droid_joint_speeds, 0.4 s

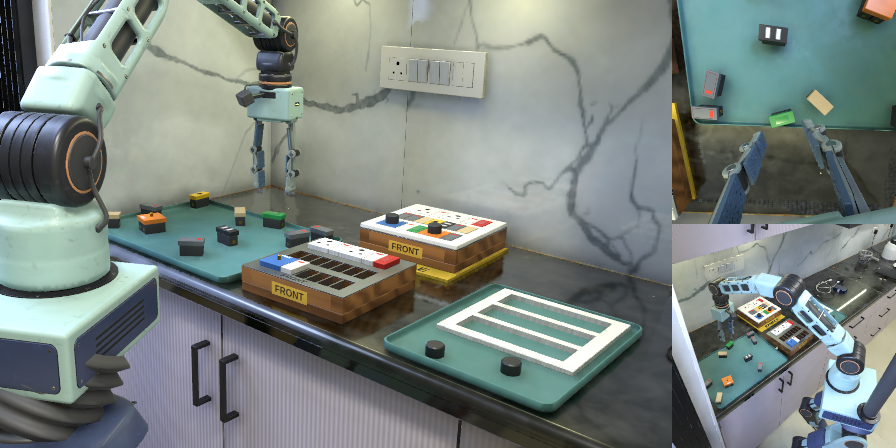R joints 3 45 -12 68 9 68 -2, 634 -109 102, 0 0 -100, 22 97 0, 56. Torso joints 334. Base. Camera -719 -489 421, 94 18 -28, 19 -98 3

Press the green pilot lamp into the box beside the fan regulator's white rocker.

[0.01, 0.06, 0.02, 0.19, 0.01, -0.25, -0.04, 0.59, 0.000, 0.000, 0.000, 0.000]
